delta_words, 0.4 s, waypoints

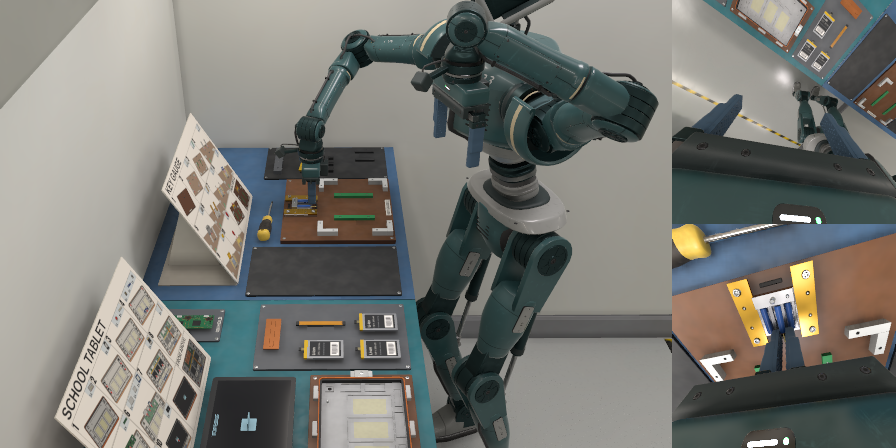R -70 1072 1845, 0 100 0, 0 0 100, 7. L 202 588 1192, 0 100 0, -34 0 94, 110. Base. Camera 1109, 0 53 85, 100 0 0

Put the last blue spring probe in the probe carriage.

R left 1 open 15 B500500500
